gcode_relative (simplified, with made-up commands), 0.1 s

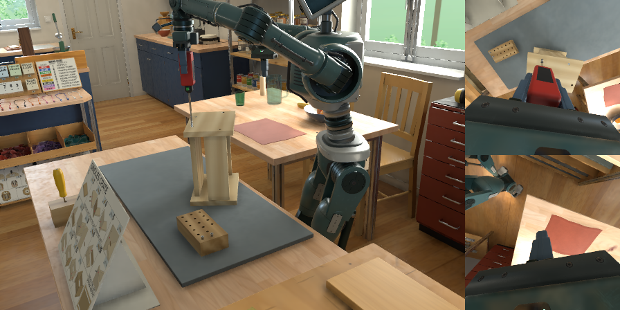R 222 -436 350, 0 0 -100, 88 -47 -1, 0. L 510 130 491, 3 0 -100, -10 -99 0, 42. Base. Camera 328 1536 737, 3 -93 -37, -100 -1 -5

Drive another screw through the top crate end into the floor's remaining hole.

T2 G91 G1 X0.0 Y0.0 Z0.0 A0.0 B0.0 C0.0 S31.9
